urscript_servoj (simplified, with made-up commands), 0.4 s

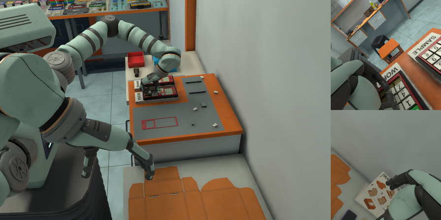R joints 27 116 28 102 149 -114 67, 364 -375 1307, 0 0 -100, 100 0 0, 81, tips 13 -10 103, 18 89 104, 3 90 105. L joints 88 83 -94 98 -105 126 -5, 374 387 951, -2 9 -100, 99 16 -1, 3, tips 14 -26 91, 15 -47 92, 5 -37 57. Torso joints 241. Base. Camera 447 -695 1666, 0 80 -60, 100 -2 -4
right: servoj([0.4741, 2.0203, 0.4859, 1.7833, 2.6055, -1.9971, 1.1700])
right: rq_move(0)
right: set_thumb([0.013, -0.010, 0.103])
right: set_index([0.018, 0.089, 0.104])
right: set_middle([0.003, 0.090, 0.105])
left: servoj([1.5423, 1.4468, -1.6466, 1.7094, -1.8376, 2.2063, -0.0859])
left: rq_move(246)
left: set_thumb([0.014, -0.026, 0.091])
left: set_index([0.015, -0.047, 0.092])
left: set_middle([0.005, -0.037, 0.057])
set_torso([0.241])
set_base([0.000, 0.000, 0.0000])

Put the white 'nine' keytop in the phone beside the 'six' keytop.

right: servoj([0.4728, 2.0210, 0.4856, 1.7827, 2.6049, -1.9953, 1.1683])
left: servoj([1.5459, 1.4214, -1.6024, 1.6460, -1.7789, 2.2230, 0.0062])
left: rq_move(215)
left: set_thumb([0.014, -0.022, 0.091])
left: set_index([0.014, -0.056, 0.091])
left: set_middle([0.005, -0.037, 0.059])
set_base([0.000, 0.000, -0.0002])
